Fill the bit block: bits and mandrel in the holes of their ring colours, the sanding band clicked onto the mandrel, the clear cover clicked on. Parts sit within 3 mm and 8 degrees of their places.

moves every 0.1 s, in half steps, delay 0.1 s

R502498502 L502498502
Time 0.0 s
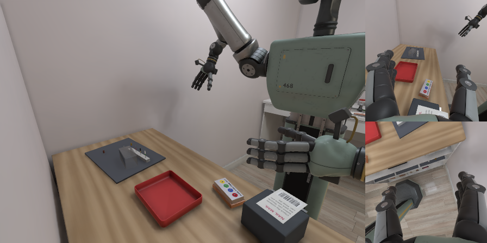C520 R529536516464590476458508590126t500425645i523574647m500574647r477574647e529435475 L552544347436507576576494565126t500576645i523426647m500426647r477426647e671557310

Ri500503499r500503499
Ri500511495r500511495
R502500500i500517491r500517491
Ri500521487r500521487
Ri500517489r500517489
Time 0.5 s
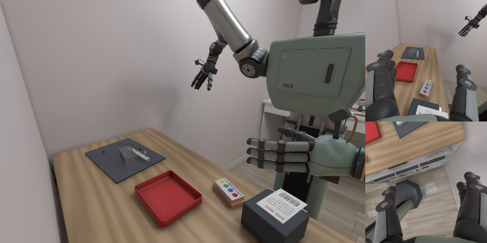C520 R529536516464590476458508590126t500425645i523583643m500574647r477583643e529435475 L552544348436507576576494565126t500576645i523426647m500426647r477426647e671557310

Ri500511492r500511492
Ri500507494r500507494
hold
hold
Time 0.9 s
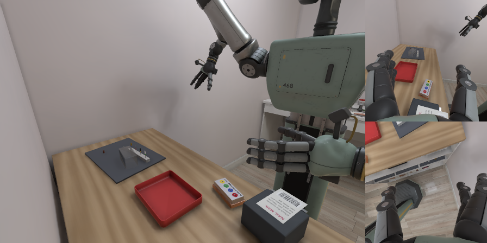C520 R529536516464590476458508590126t500424645i523600631m500574647r477600631e529435475 L552544348436507576576494565126t500576645i523426647m500426647r477426647e671557310

B499496505
B496485517
B492471534
B488458548
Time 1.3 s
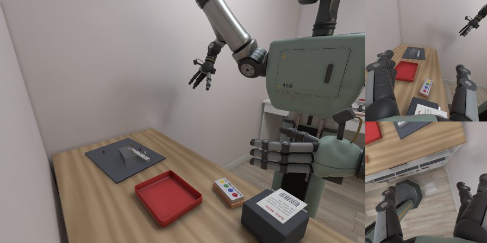C520 R525535514465590475455507589126t500424645i523602629m500574647r477602629e527435476 L554544347433507574574494567126t500576645i523426647m500426647r477426647e672557313

B486448559
B485444564
L500500500 B486443565
B487448560
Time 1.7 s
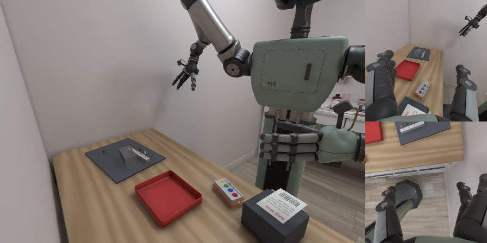C520 R501536516470590468440508579126t500424645i523602629m500574647r477602629e512435477 L559543357421507561560494579126t500576645i523426647m500426647r477426647e682557340

B489456551
B492469538
B495482522
hold
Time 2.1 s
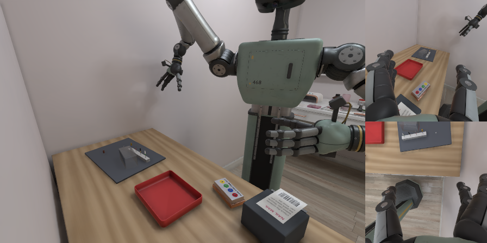C520 R482536512475590465429508570126t500424645i523602629m500574647r477602629e498435474 L562544362413508549549494587126t500576645i523426647m500426647r477426647e687557366

hold
hold
hold
hold
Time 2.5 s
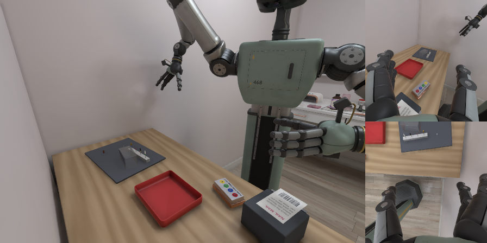C520 R483536511475590465429508570126t500424645i523602629m500574647r477602629e497435473 L563544361413507549548494587126t500576645i523426647m500426647r477426647e687557368

hold
hold
hold
hold
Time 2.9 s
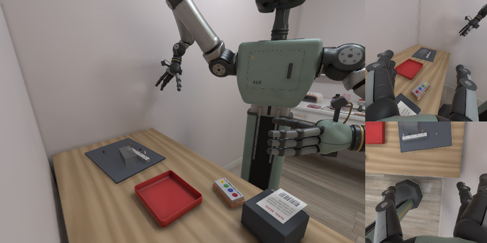C520 R482536512475590465429508570126t500424645i523602629m500574647r477602629e496435474 L563544362413507549548494587126t500576645i523426647m500426647r477426647e687557368

B499500502
B495498510
B489495521
B483492533
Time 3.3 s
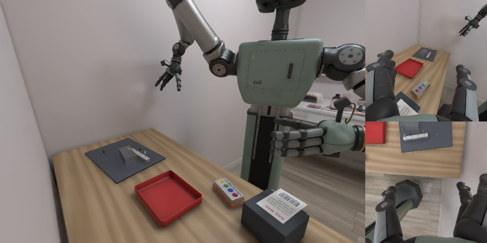C520 R482536510476590464428508569126t500424645i523602629m500574647r477602629e497435473 L565544362412507547547494588126t500576645i523426647m500426647r477426647e688557370

B477490544
B472488554
B468485562
B465483569
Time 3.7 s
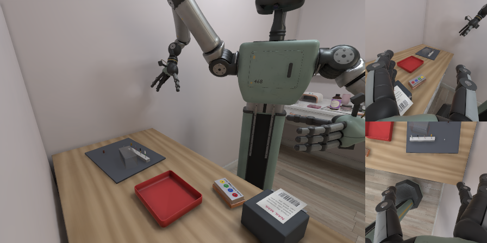C520 R479536503481590461419508558126t500424645i523602629m500574647r477602629e498435470 L582544369406507534534494594126t500576645i523426647m500426647r477426647e702557391

B463482574
B462481576
B461480578
B461481577
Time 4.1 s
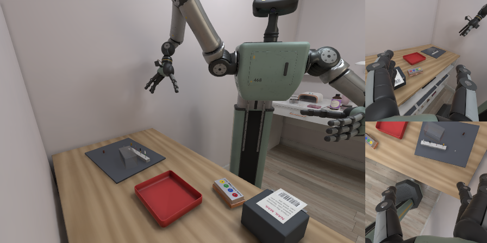C520 R475536491490590458408508538126t500424645i523602629m500574647r477602629e502435463 L606544383401507512512494599126t500576645i523426647m500426647r477426647e717557430

B463482574
B465483570
B468485563
B471487557
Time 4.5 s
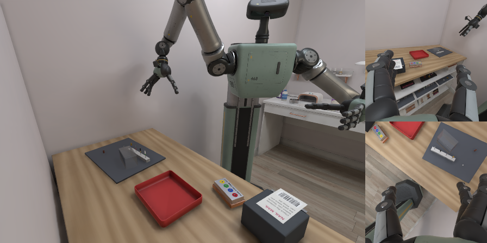C520 R474536479500590457402508517126t500424645i523602629m500574647r477602629e507435456 L626544402401507490490494599126t500576645i523426647m500426647r477426647e724557473

B477489547
B481491537
B487494525
B493497513
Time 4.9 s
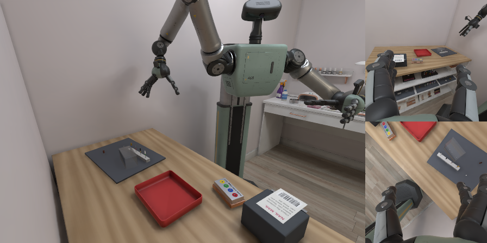C520 R475536471506590457400508504126t500424645i523602629m500574647r477602629e511435453 L635544415403507477477494597126t500576645i523426647m500426647r477426647e723557502

hold
hold
hold
hold
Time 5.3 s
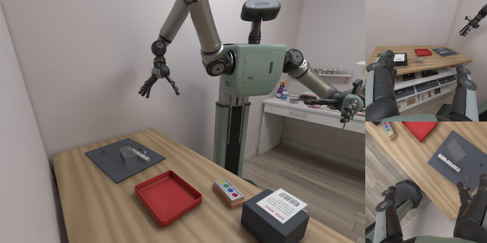C520 R475536470506590457400508502126t500424645i523602629m500574647r477602629e511435452 L636544416403507476475494597126t500576645i523426647m500426647r477426647e722557506

hold
hold
hold
hold
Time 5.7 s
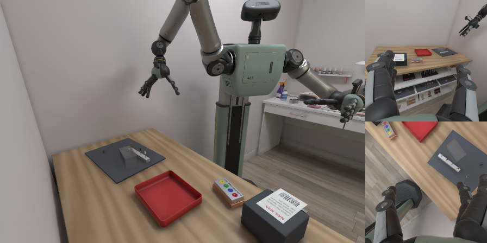C520 R475536471506590457400508502126t500424645i523602629m500574647r477602629e511435453 L636544417403507476475494597126t500576645i523426647m500426647r477426647e722557506

R494506499502510496500t500502500m500499500e503492510
R486514495503524490500t500505500m500495500e504482524
R479520494503534486500t500508500m500492500e499484528
R473526492504542482500t500510500m500490500e488498517
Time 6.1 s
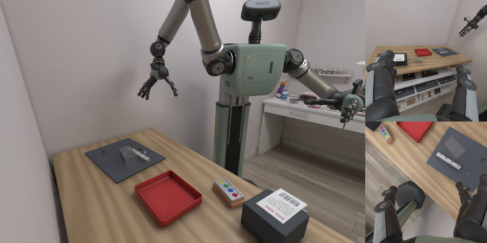C520 R473538469506590458402513514124t500428645i523602629m500570647r477602629e511433455 L636544417403507476475494597126t500576645i523426647m500426647r477426647e722556506

R469532489506552477500t500510500m500490500
R465536485506560475500t500509500m500489500
R463536485506564473500t500507499m500489499
R467536487506564473500t500506499m500489499
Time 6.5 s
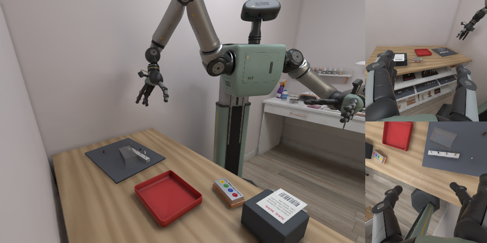C520 R466545466505591459419528552100t500439646i523602629m500557647r477602629e506435458 L636544417403507476475494597126t500576645i523426647m500426647r477426647e722557506

R467536489506564475500t500506500m500490500
R467534489504564476500t500507500m500490500
R469534491504564476500t500508500m500489500e471528487
R471534491506566473500t500509500m500488500e472532482
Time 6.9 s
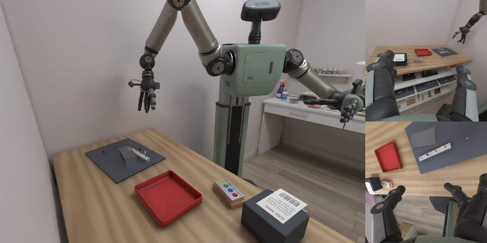C520 R458553463504591460459538583081t500446645i523602629m500545646r477602629e499439458 L636544417403507476475494597126t500576645i523426647m500426647r477426647e722557506

R471534489506566475500t500509500m500488500
R471532489504566476500t500509500m500488500
R475532492504566476500t500509500m500488500
R475532492504564476500t500509500m500488500e478520498
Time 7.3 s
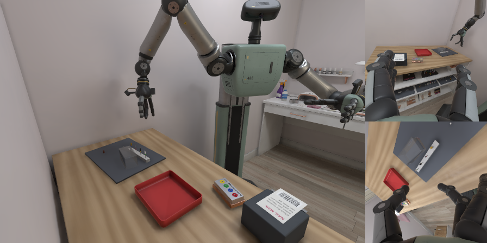C520 R451561461502592462511538592058t500455645i523602629m500531647r477602629e493444456 L636544416403507476475494597126t500576645i523426647m500426647r477426647e722557506

R475532492502564476500t500509500m500488500e478520498
R475532492502566478500t500510500m500489500e480518500
R479530492504566478500t500511500m500495500e485526487
R479528494504566476500t500512500m500496500e485526487
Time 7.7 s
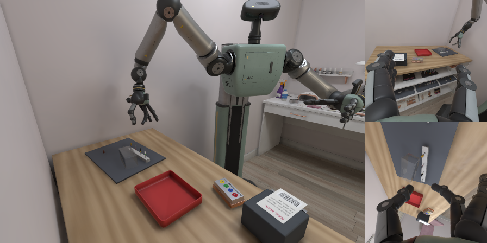C520 R446568458500593463559530575034t500465645i523602629m500517647r477602629e488448457 L636544417403507476475494597126t500576645i523426647m500426647r477426647e722557506

R479528494502566476500t500513500
R481528494502566478500t500513499
R484528495502564478500t500505499i500500501m500493498r500500501
R484526495502564478500t500515494i500498502m500477489r500498502e486518501
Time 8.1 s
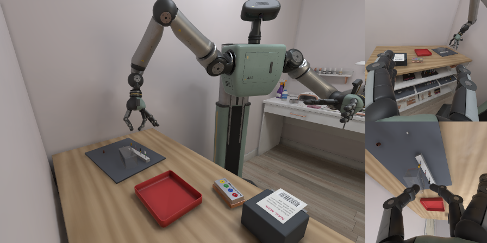C520 R441575456499594465592515537018t500479645i523602629m500515647r477602629e484453457 L636544417403507476475494597126t500576645i523426647m500426647r477426647e722557506

R486524495502560480500t500503500i500500501m500501500r500500501e489522491
R488522495500556482500t500503499m500500501e489518495
R490518497501548486500t500499502i500501499m500512505r500501499e490510505
R494514501501538488500
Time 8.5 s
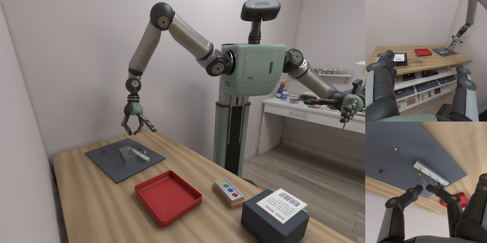C520 R438581455498594466600501495006t500484643i523602629m500508645r477602630e481457457 L636544416403507476475494597126t500576645i523426647m500426647r477426647e722557506

R496508502501526490500
R498506502499518494500
R498502500500510498500
R500500500500506498500
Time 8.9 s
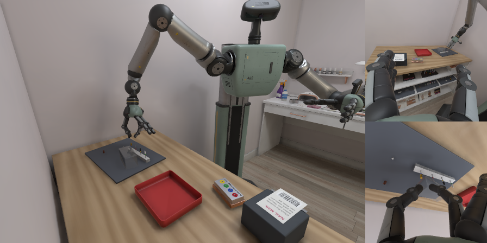C520 R437583455497594466597494476012t500484645i523602629m500514646r477602629e480458458 L636544417403507476475494597126t500576645i523426647m500426647r477426647e722557506

hold
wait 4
R502496504
hold
hold
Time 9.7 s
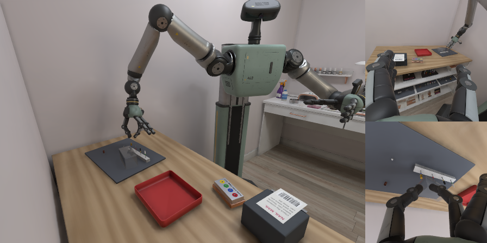C520 R437583455497594467597494475012t500484645i523602629m500514646r477602629e480458458 L636544417403507476475494597126t500576645i523426647m500426647r477426647e722557506

hold
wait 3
R498506502
R494516501
R488528499
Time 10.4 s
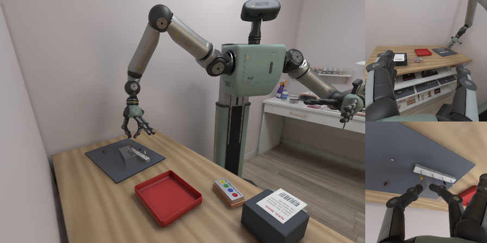C520 R436584455497594467597494475012t500484645i523602629m500514646r477602629e479458458 L636544417403507476475494597126t500576645i523426647m500426647r477426647e722557506

R486534497
R492534499
R498528500
R500520502
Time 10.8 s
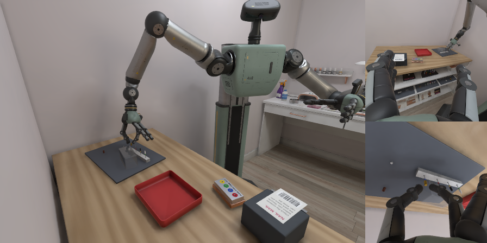C520 R434592454498594467597493475012t500484645i523602629m500514646r477602629e475463459 L636544417403507476475494597126t500576645i523426647m500426647r477426647e722557506

R502512504
R502506504
R500502502
R500500502
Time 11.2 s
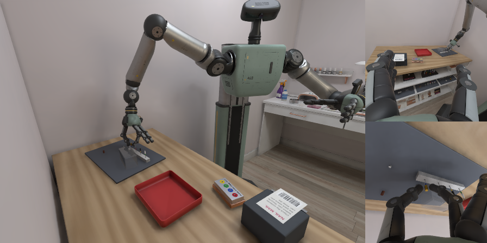C520 R434594454497594467597494475012t500484645i523602629m500514646r477602629e474466460 L636544417403507476475494597126t500576645i523426647m500426647r477426647e722557506

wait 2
Rt500501500m500499500
Rt500504500m500496500
hold
Rt500504500m500496500
Rt500504500m500496500
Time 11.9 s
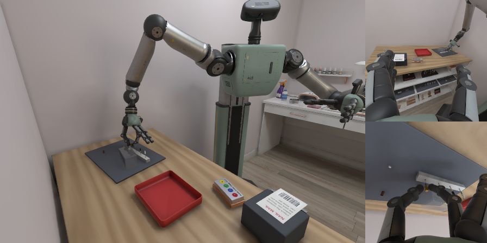C520 R434595454497594467597494475007t500487645i523602629m500511646r477602629e473466460 L636544417403507476475494597126t500576645i523426647m500426647r477426647e722557506

Rt500504500m500495500
Rt500502499i500499501m500496498r500499501
Rt500504498i500495504m500492496r500495504
Rt500505497i500494505m500491495r500494505
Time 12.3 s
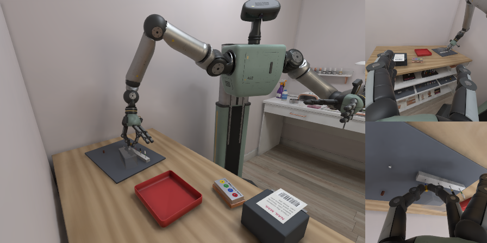C520 R434594454497594467597494475003t500489645i523602629m500510647r477602629e473466460 L636544417403507476475494597126t500576645i523426647m500426647r477426647e722557506

Rt500507497i500494505m500490496r500494505
Ri500494505r500494505
Ri500494505r500494505
Rt500506498i500493505r500493505
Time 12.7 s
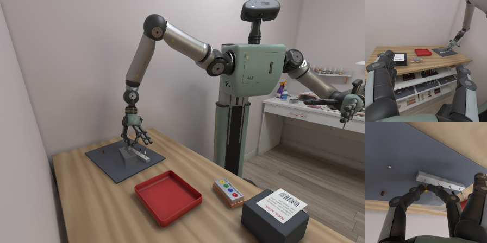C520 R434595454497594467597494475002t500489644i523596635m500509646r477596635e473466460 L636544417403507476475494597126t500576645i523426647m500426647r477426647e722557506

Ri500493504r500493504
R502494502i500494504r500494504
R502488502i500493504r500494504
R500478502i500493504r500493504
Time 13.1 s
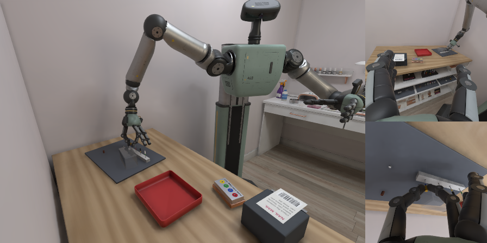C520 R434594454497594467597494475002t500489645i523588640m500509646r477588640e474466460 L636544417403507476475494597126t500576645i523426647m500426647r477426647e722557506

R500468502i500496502r500497502
R502464502i500497501
R502464502i500498501r500499500
R500470502i500497501r500501499
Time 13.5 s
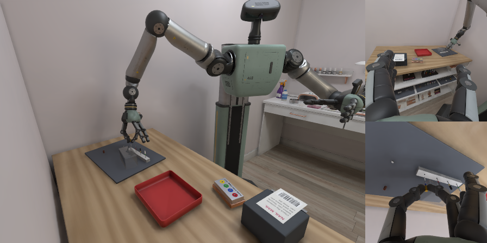C520 R434588454497594467597494475002t500489645i523582644m500509646r477584643e476462459 L636544417403507476475494597126t500576645i523426647m500426647r477426647e722557506

R500478502
R502488502i500497501r500498501
R502494502
hold
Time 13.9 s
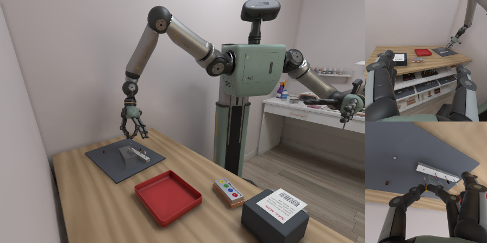C520 R434584454497594467597494475002t500489645i523578645m500509646r477583643e478459458 L636544417403507476475494597126t500576645i523426647m500426647r477426647e722557506

hold
R504484498
R511472493500498500500
R532470479500494502500
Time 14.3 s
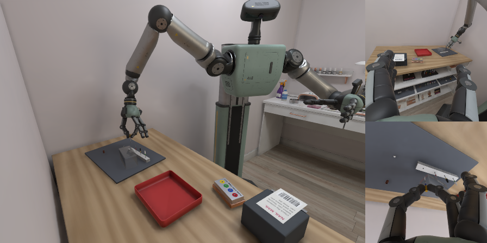C520 R434582453497594466597494475002t500489645i523578645m500509646r477581644e479459458 L636544417403507476475494597126t500576645i523426647m500426647r477426647e722557506

R553478463500492502500
R570482449502490500500
R581484440502488498500
R587486438500488500500
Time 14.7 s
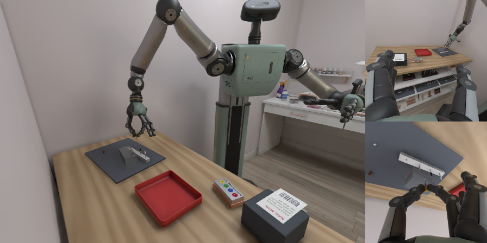C520 R447578444499594467598495481002t500489645i523578645m500509646r477581644e488452453 L636544417403507476475494597126t500576645i523426647m500426647r477426647e722557506

R585488438500488500500e560470472
R587488436500488500500
R585490438500488498500
R585492438502488498500
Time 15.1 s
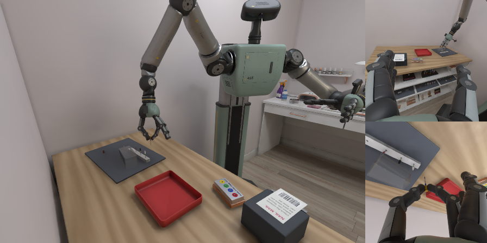C520 R465575430502595467599495490002t500489645i523578645m500509646r477581644e501446446 L636544417403507476475494597126t500576645i523426647m500426647r477426647e722557506

R585492436502486500500
R585494438500486500500
R585496438500488500500
R585498438500488498500e564494480
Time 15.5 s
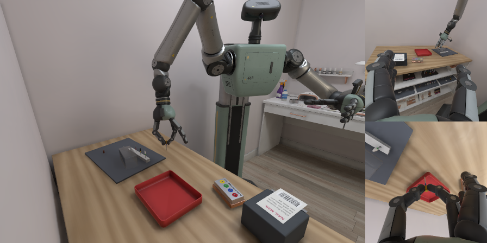C520 R484575416505595469600495500002t500489645i523578645m500509646r477581644e516443440 L636544416403507476475494597126t500576645i523426647m500426647r477426647e722557506

R585498438500488498500e561496484
R585500438500488500500e563500484
R585502438500488500500
R583504438500488500500e576518475
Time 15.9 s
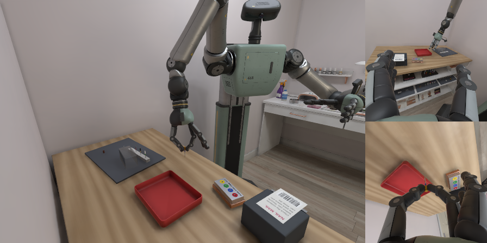C520 R502575402507595470599495509002t500489645i523578645m500509646r477581644e531442437 L636544417403507476475494597126t500576645i523426647m500426647r477426647e722557507

R583506436500488498500e601536463
R583508438500488498500e617552461
R581510440500488500500e616558469
R579512443500488500500e610564478
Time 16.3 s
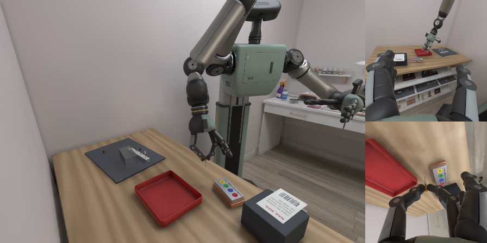C520 R521577387510595471598495518002t500489645i523578645m500509646r477581644e551449430 L636544417403507476475494597126t500576645i523426647m500426647r477426647e722557507

R573512445500490498500e585558486
R560516454500490498500
R543520466500492500500
R522522482
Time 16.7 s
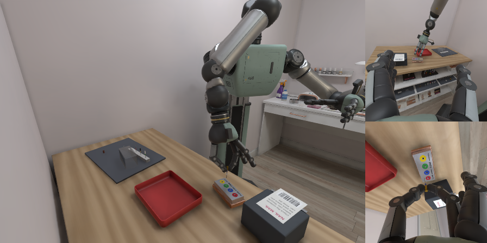C520 R536580376512595473597495526002t500489645i523578645m500509646r477581644e570460427 L636544417403507476475494597126t500576645i523426647m500426647r477426647e722557507

R506522495
R498514502
R498506502
R498502502
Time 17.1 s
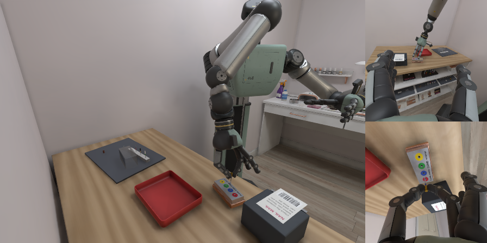C520 R538584374513595473596495526002t500489645i523578645m500509646r477581644e571464426 L636544417403507476475494597126t500576645i523426647m500426647r477426647e722557507

hold
hold
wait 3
R496498500
hold
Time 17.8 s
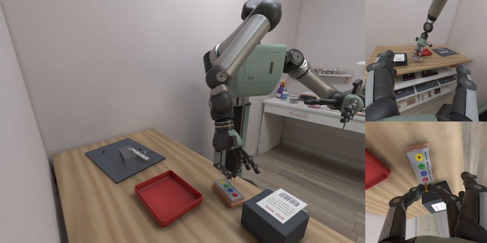C520 R538585374513595473596495526002t500489645i523578645m500509646r477581644e571464425 L636544417403507476475494597126t500576645i523426647m500426647r477426647e722557507

hold
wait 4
R500508500
R502518498500500502500
R500520498
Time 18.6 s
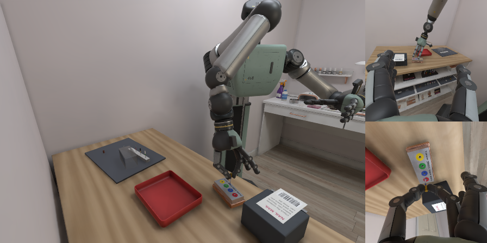C520 R538585374513595473596495526002t500489645i523578645m500509646r477581644e571465425 L636544417403507476475494597126t500576645i523426647m500426647r477426647e722557507

R500516500
R498514502
R498512502e507520493
R498512500e513526493
